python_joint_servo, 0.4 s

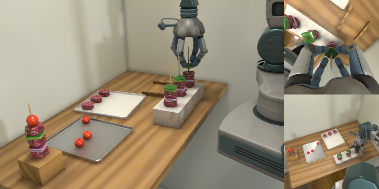R joints 55 -76 -4 119 0 65 103, 428 -33 158, 0 0 -100, 14 -99 0, 38, tips 0 -28 158, 28 0 157, 0 29 157, -28 0 157. Torso joints 510. Base. Camera -252 828 507, 68 -62 -40, -69 -72 -5
arm.servo_j([0.964, -1.326, -0.072, 2.079, -0.003, 1.133, 1.794])
arm.gripper.move(0.038)
arm.move_thumb(0.000, -0.028, 0.158)
arm.move_index(0.028, 0.000, 0.157)
arm.move_middle(0.000, 0.029, 0.157)
arm.move_ring(-0.028, 0.000, 0.157)
torso.move(0.510)
base.move(0.000, 0.000, 0.000)

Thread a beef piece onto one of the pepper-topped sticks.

arm.servo_j([0.869, -1.246, -0.090, 1.831, -0.005, 1.402, 1.746])
arm.gripper.move(0.048)
arm.move_thumb(0.000, -0.034, 0.158)
arm.move_index(0.033, 0.000, 0.157)
arm.move_middle(0.000, 0.033, 0.157)
arm.move_ring(-0.034, 0.000, 0.157)
base.move(0.000, 0.000, -0.001)
